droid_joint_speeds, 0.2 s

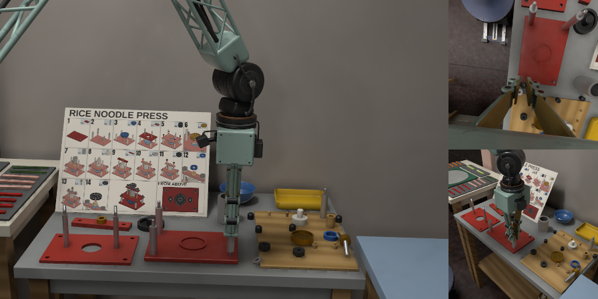R joints -9 34 113 0 33 34, 714 113 854, -1 0 -100, 42 91 0, 16. Torso joints 26. Camera 194 -965 1406, 40 87 -30, 91 -41 3

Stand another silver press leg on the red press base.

[0.00, 0.06, 0.02, 0.00, -0.08, 0.00, 0.95, 0.000]
